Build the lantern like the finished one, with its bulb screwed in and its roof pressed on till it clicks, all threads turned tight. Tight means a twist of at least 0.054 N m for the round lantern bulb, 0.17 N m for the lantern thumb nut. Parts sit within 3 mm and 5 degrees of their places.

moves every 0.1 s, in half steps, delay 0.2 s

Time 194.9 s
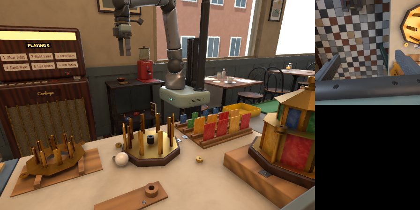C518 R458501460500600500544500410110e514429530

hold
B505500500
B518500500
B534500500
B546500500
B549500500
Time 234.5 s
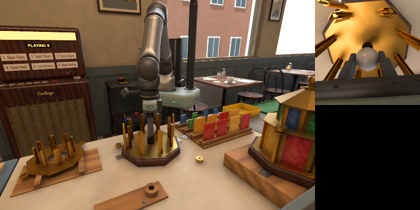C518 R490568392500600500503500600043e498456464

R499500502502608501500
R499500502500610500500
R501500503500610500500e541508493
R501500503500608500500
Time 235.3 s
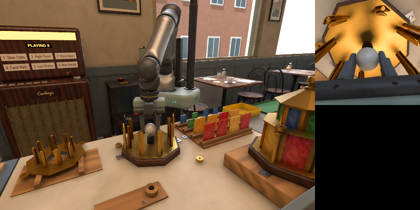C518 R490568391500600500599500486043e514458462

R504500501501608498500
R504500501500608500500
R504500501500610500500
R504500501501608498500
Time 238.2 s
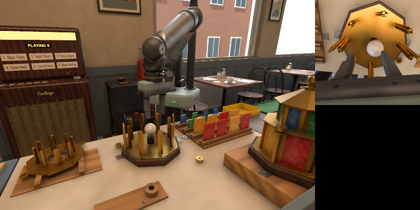C518 R496552394500600500423500437053e539460466

R571504528500434500500
R571508528500434500500
R571508528500436500500e514482533
R571508528500436500500
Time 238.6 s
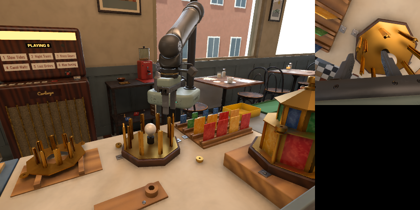C518 R510551400500600500459500409053e542453475

R573510528502434501500
R576510530502436501500
R580514531500438500500
R567530526501452498500
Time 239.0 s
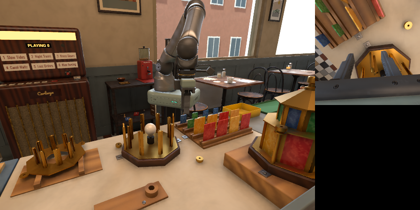C518 R526553406500600500508500400053e544449482

R544550518501472498500
R523556508500488500500
R508548503
R500530500
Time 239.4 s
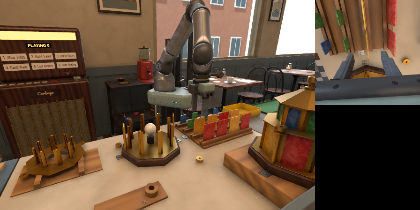C518 R540560411500600500543500410053e546448485

R498512499
hold
hold
R500500500500500500460
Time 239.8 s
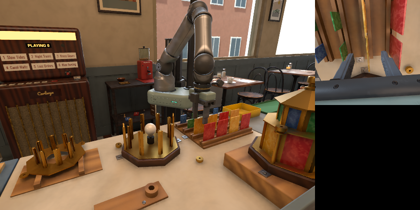C518 R541567412500600500544500410053e548451482

R500500500500500500460
R500500500500500500460
R500500500500500500487
hold
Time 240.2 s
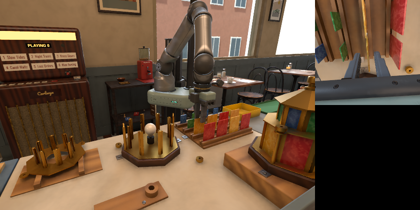C518 R541567412500600500544500410013e548451482

hold
hold
R500486500
R500468500
R500442500e497478526
